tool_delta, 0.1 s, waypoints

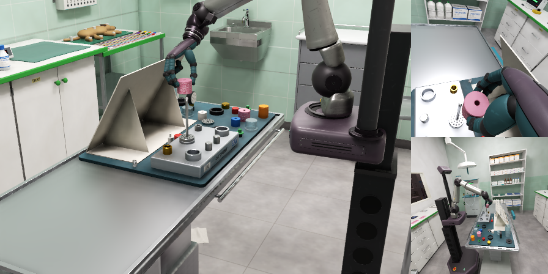R -65 396 1437, 17 93 -33, -90 0 -44, 38, tips 15 19 124, 24 73 126, 6 72 125, -10 43 56, -22 42 51. Base. Camera 635, 0 37 93, 100 0 0

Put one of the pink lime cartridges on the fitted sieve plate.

R525505510500501500485t501517497i499490498m501491497r500500500l500500500 B500500500
